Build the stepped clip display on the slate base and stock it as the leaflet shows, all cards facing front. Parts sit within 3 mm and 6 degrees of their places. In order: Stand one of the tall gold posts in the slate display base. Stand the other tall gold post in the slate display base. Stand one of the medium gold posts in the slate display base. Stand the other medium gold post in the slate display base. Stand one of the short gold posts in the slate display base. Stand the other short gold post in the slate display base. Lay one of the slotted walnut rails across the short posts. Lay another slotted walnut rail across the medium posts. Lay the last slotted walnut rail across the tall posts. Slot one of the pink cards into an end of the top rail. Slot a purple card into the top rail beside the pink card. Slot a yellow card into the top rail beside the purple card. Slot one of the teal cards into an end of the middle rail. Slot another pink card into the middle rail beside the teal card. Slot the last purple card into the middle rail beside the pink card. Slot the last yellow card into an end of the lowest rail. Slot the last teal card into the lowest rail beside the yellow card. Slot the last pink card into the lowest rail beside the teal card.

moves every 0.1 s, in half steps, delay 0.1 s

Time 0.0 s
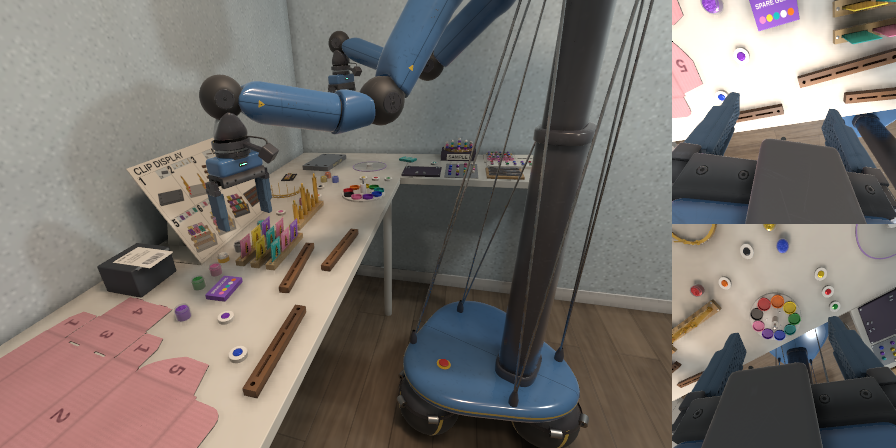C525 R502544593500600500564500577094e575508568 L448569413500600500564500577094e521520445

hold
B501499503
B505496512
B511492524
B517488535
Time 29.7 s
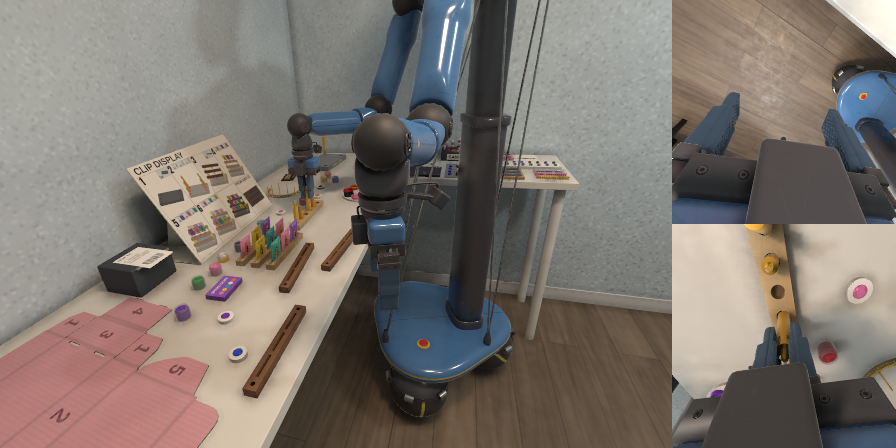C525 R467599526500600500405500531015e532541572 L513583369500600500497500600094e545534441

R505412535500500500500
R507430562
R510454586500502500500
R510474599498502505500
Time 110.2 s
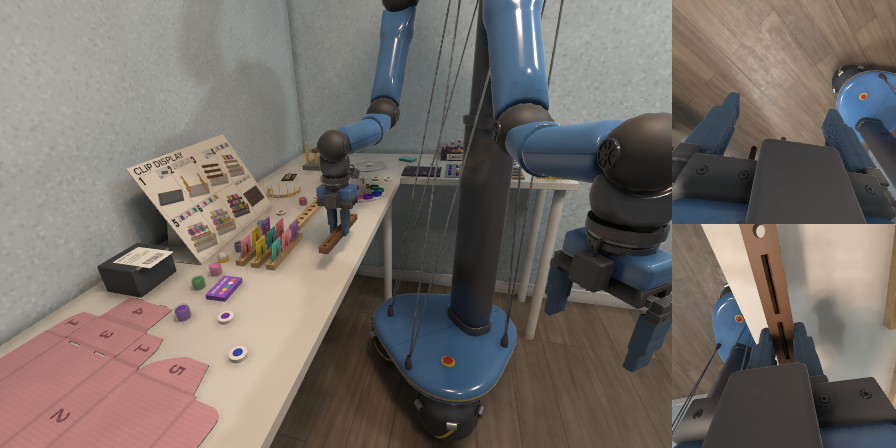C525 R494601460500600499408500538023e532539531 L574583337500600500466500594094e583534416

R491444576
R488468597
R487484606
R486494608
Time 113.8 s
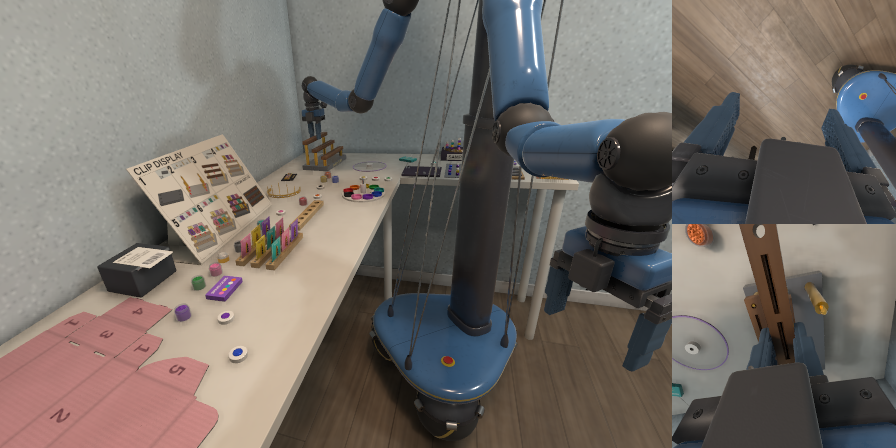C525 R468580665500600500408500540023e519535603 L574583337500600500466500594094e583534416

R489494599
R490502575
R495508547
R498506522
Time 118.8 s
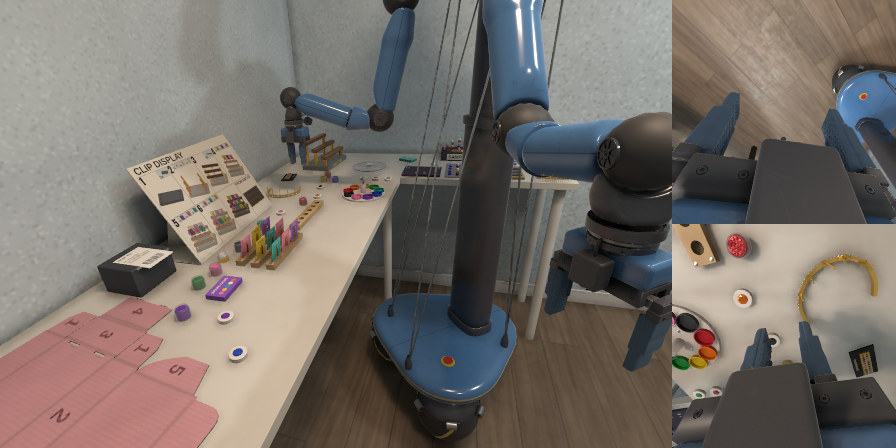C525 R456585572500600500407500535033e533547568 L574583337500600500466500594094e583534416

R490506397500498500500
R491506398
R491506398
R491506398498498501500
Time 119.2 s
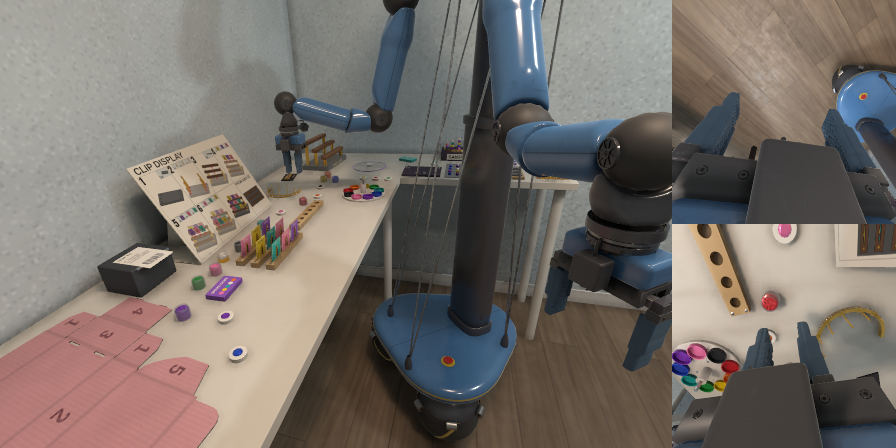C525 R455587550500600501406500534030e531546563 L574583337500600500466500594094e583534416

R491506398
R491506398
R490506397
R491504398498498501500
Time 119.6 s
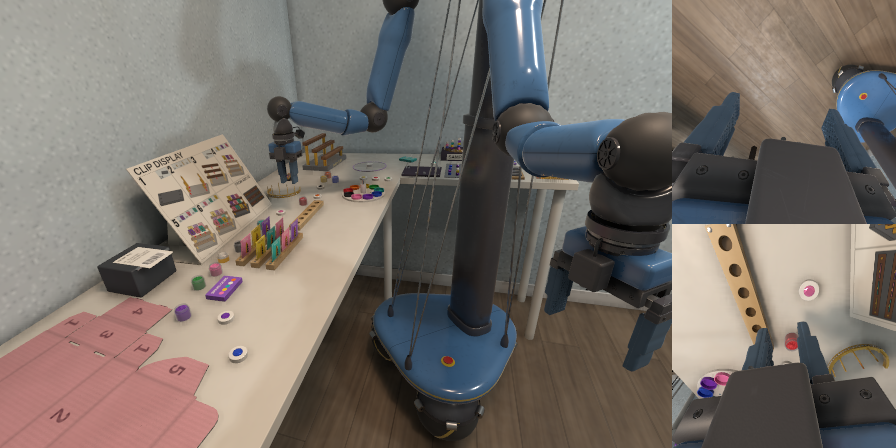C525 R453588527500600501406500534030e526544556 L574583337500600500466500594094e583534416

R491504398
R491506398498498501497
R491506398498498501497
R491506400
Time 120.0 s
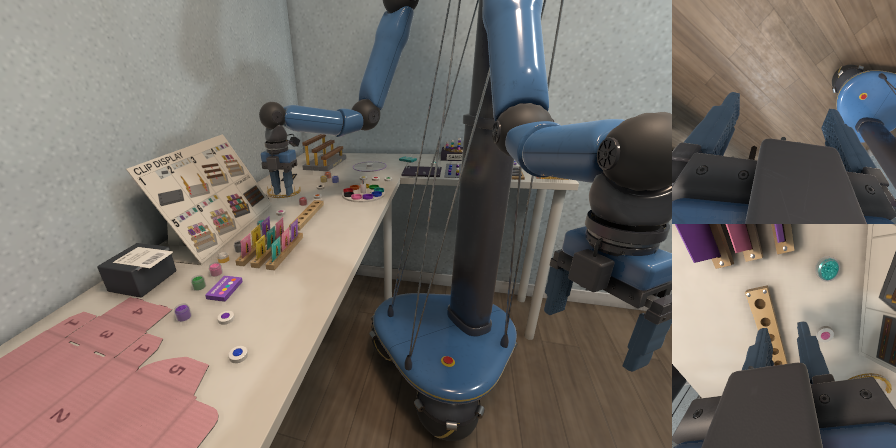C525 R451590504500600500405500532030e519540546 L574583337500600500466500594094e583534416

R492508402
R493512415500498500500
R495524444
R498530473
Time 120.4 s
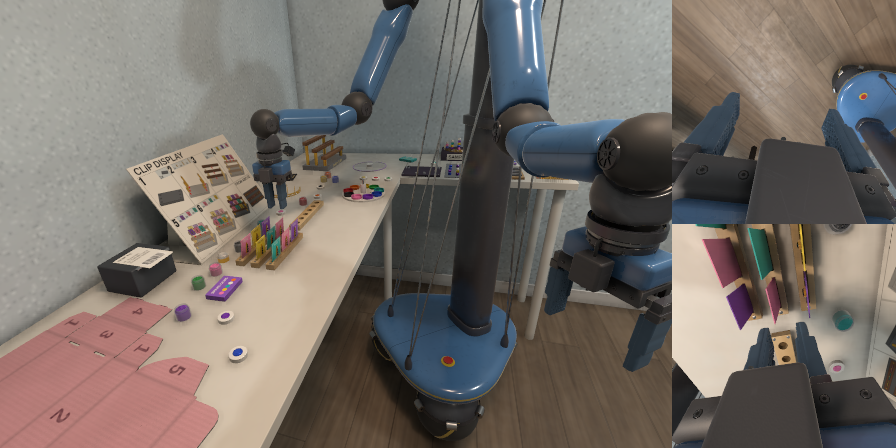C525 R450592483500600501405500532027e511532534 L574583337500600500466500594094e583534416

R499518492
hold
R499500503
hold
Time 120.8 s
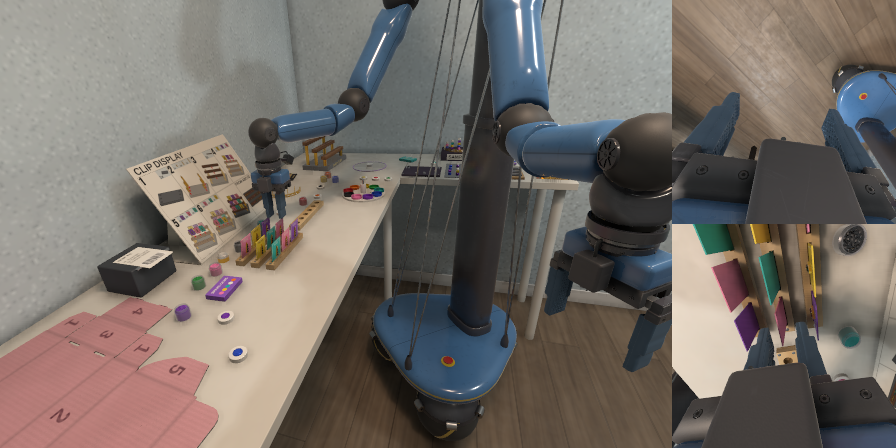C525 R449596479500600500405500531027e510530531 L574583337500600500466500594094e583534416

R501504502
R501516502
R501528502
R501528502
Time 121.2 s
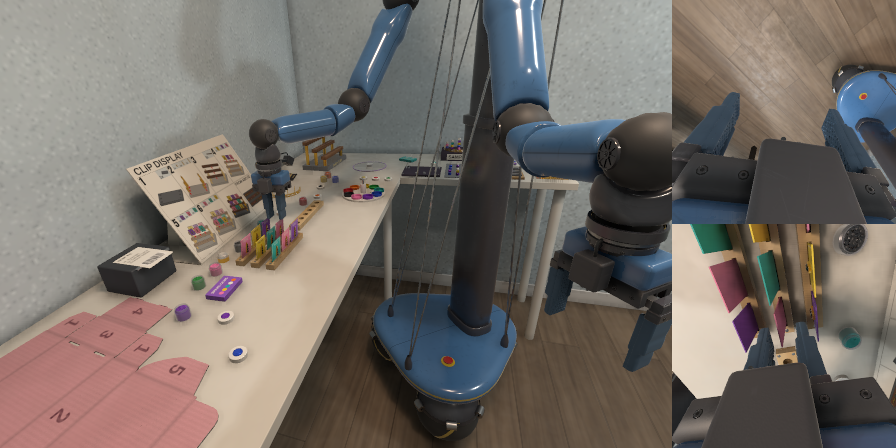C525 R449598479500600500405500531027e510530531 L574583337500600500466500594094e583534416

R501522502
R500510500
hold
R500500500500500500473
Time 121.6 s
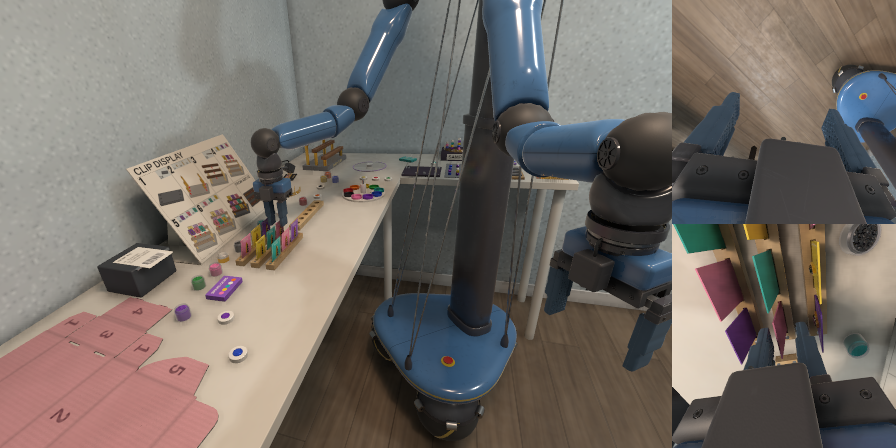C525 R449603479500600500405500531027e509530531 L574583337500600500466500594094e583534416

R500500500
hold
hold
hold
hold
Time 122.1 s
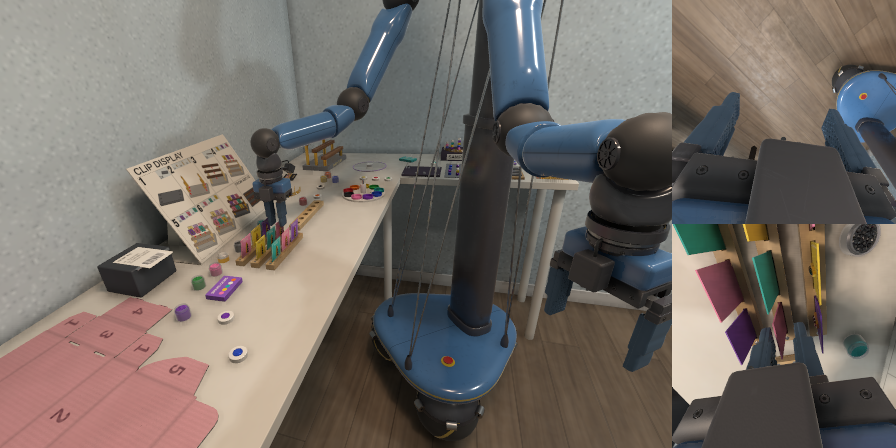C525 R449603479500600500405500531016e509530530 L574583337500600500466500594094e583534416

hold
hold
R501468502
R501436508
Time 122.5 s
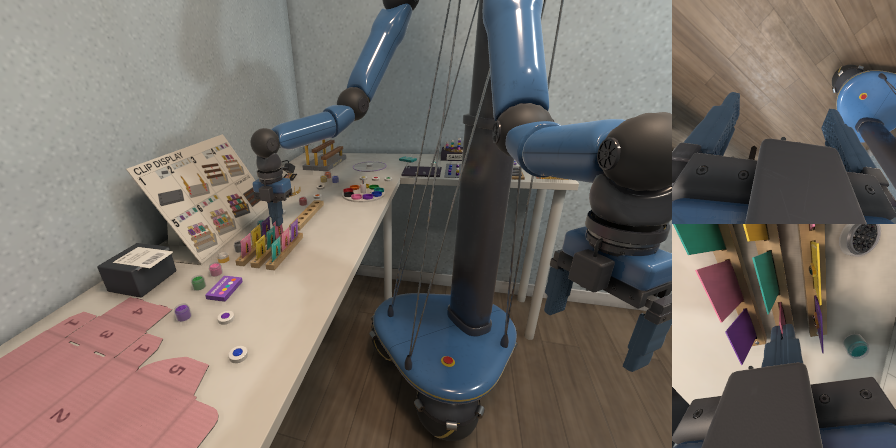C525 R449603479500600500405500531001e509530530 L574583337500600500466500594094e583534416

R503428535
R508434565
R510444586499502498500
R510456597
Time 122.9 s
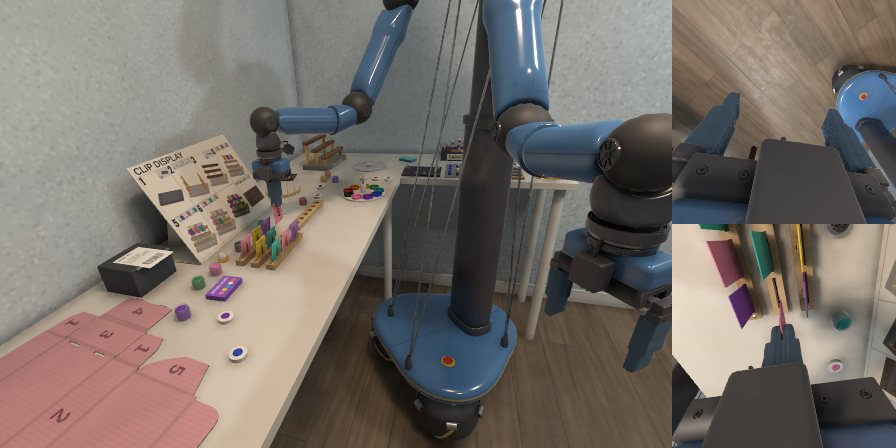C525 R450588487499600500405500531001e513534536 L574583337500600500466500594094e583534416

R511466601
R512472603
R510480603500502504500
R510488603497502510500
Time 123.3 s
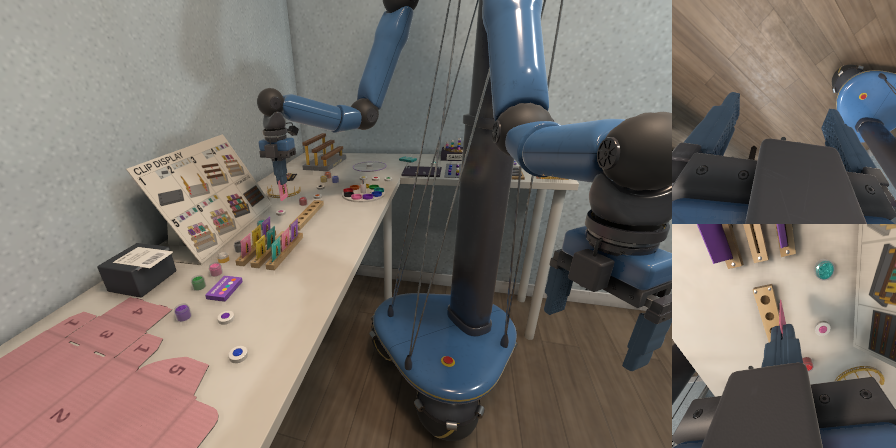C525 R452580508500600499405500532001e519541548 L574583337500600500466500594094e583534416

R511494605496502512500
R509496606499502513500
R509498606
R511500605503500503500
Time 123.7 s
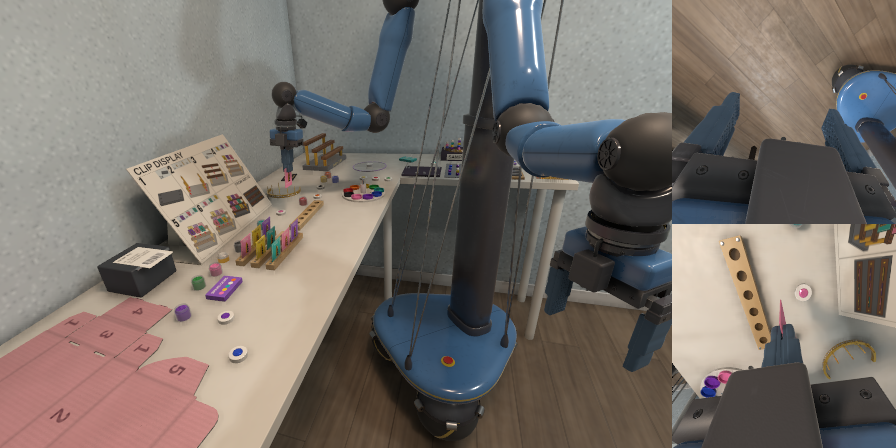C525 R454578531491600496406493534001e530546559 L574583337500600500466500594094e583534416

R510500603
R510500603504502500500
R511498607
R511498607504502500500
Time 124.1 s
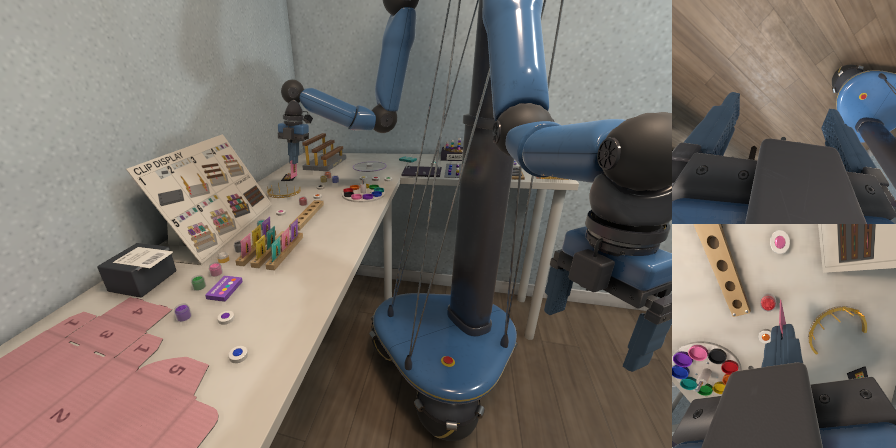C525 R456578554489599498407491534001e536547565 L574583337500600500466500594094e583534416

R511496607506502500500
R511496605
R509496606504502499500
R509494606504502499500
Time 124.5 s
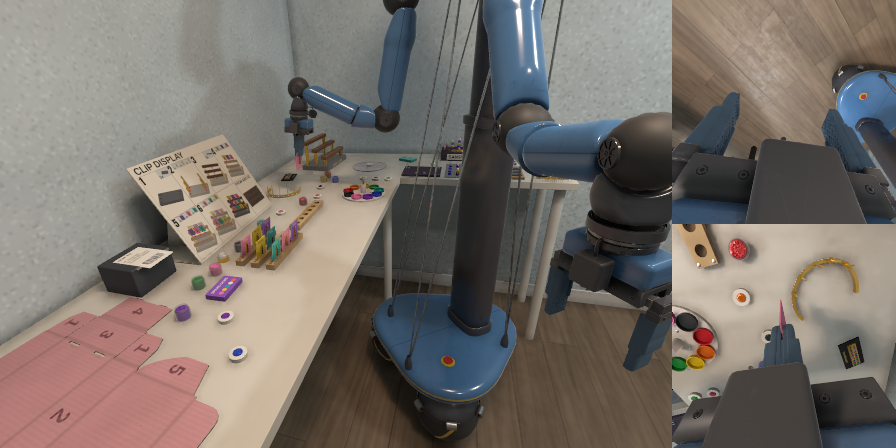C525 R458577578489599500407490535001e538548568 L574583337500600500466500594094e583534416

R509494606506502498500
R511494607
R511494607504502499500
R511494605504502499500
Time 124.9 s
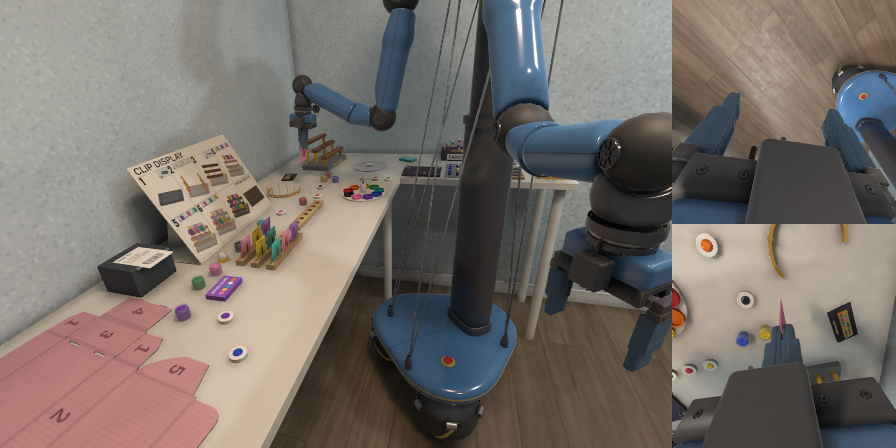C525 R461576601490599503407490536001e535547573 L574583337500600500466500594094e583534416

R511494605504502499500
R509492606504502499500
R509490606504500499500
R511490605504500499500
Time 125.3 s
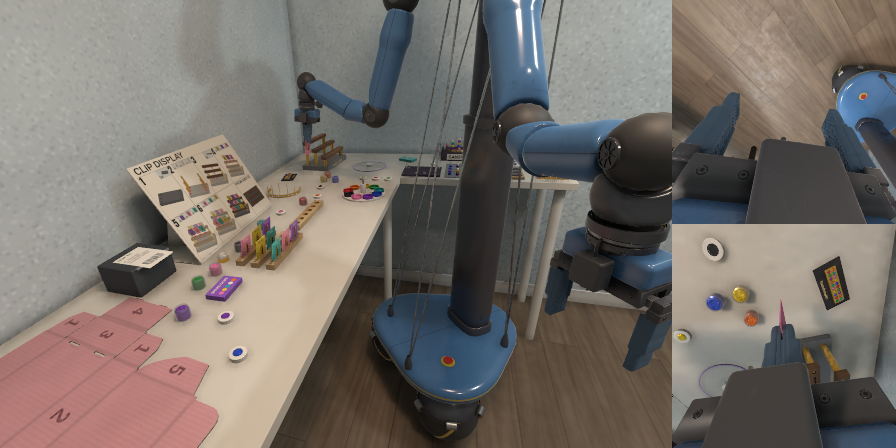C525 R463575624491600505408490537001e530545580 L574583337500600500466500594094e583534416

R511488605504502499500
R511488605
R513488605498502494500
R514488602494502490500
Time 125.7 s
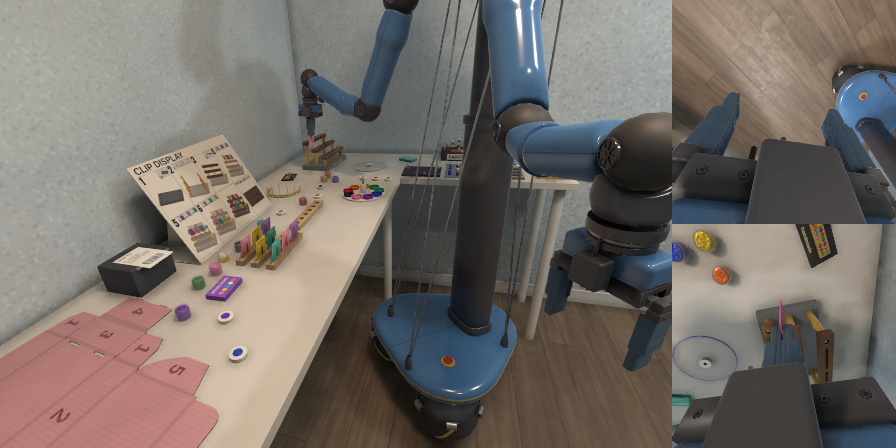C525 R465572648492599506408490538001e524541592 L574583337500600500466500594094e583534416

R513486600492502490500
R513488600493502492500
R512488603496500495500
R512486603499500498500
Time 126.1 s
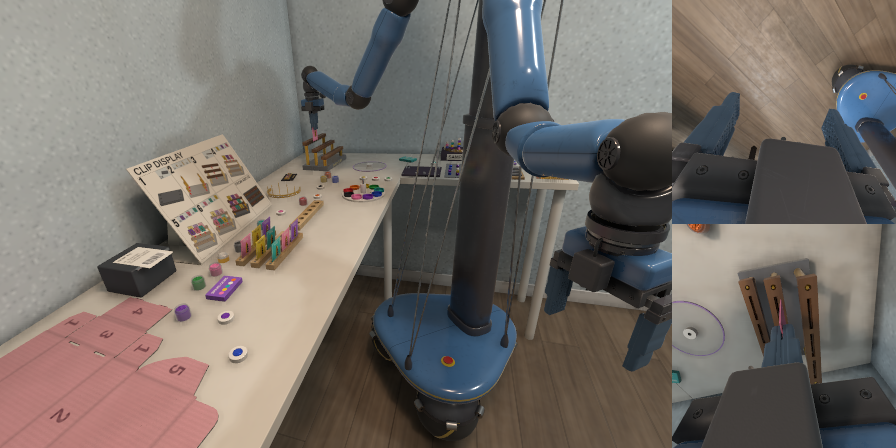C525 R468570670499600500408499539001e517530610 L574583337500600500466500594094e583534416

R510486599
R508490593503502501500
R506498571
R504506544
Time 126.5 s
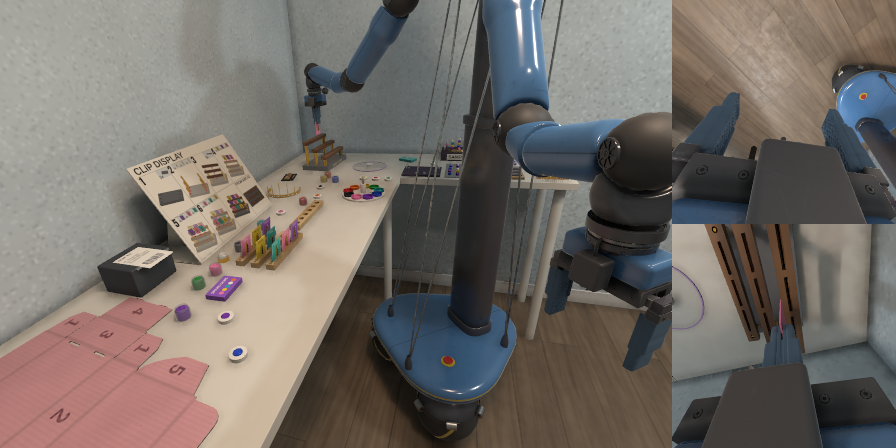C525 R470568692500600499408501540001e513515626 L574583337500600500466500594094e583534416

R501508519
R500502506
hold
hold
